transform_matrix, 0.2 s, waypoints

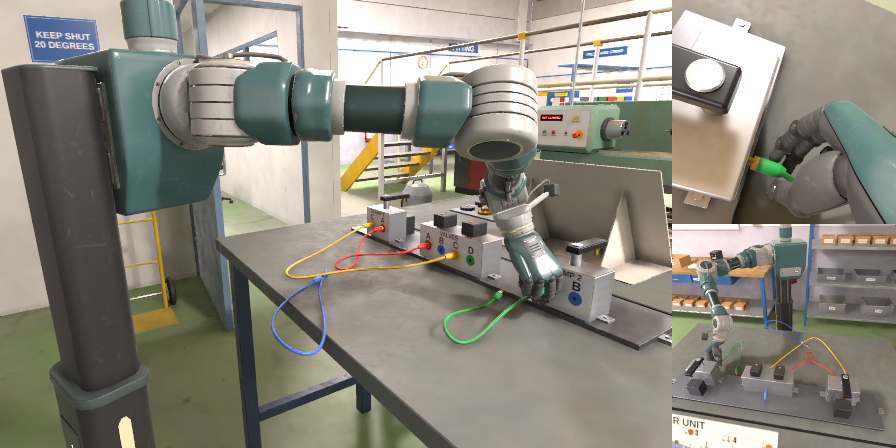R 568 -442 49, 38 14 -91, -43 -84 -31, 10, tips 15 32 125, 23 60 125, 6 55 126, -10 40 66, -22 40 59. Base. Camera -296 -661 415, 73 63 -26, 65 -76 -2
matrix: 0.817 -0.434 0.379 0.568 -0.516 -0.845 0.144 -0.442 0.258 -0.313 -0.914 0.049; gripper: 0.010; thumb: 0.015 0.032 0.125; index: 0.023 0.060 0.125; middle: 0.006 0.055 0.126; ring: -0.010 0.040 0.066; little: -0.022 0.040 0.059
base: 0.000 0.000 0.000

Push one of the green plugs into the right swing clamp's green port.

matrix: 0.819 -0.433 0.377 0.568 -0.514 -0.845 0.146 -0.442 0.256 -0.313 -0.915 0.050; gripper: 0.000; thumb: 0.016 0.045 0.122; index: 0.023 0.053 0.124; middle: 0.006 0.050 0.123; ring: -0.010 0.040 0.064; little: -0.021 0.040 0.057
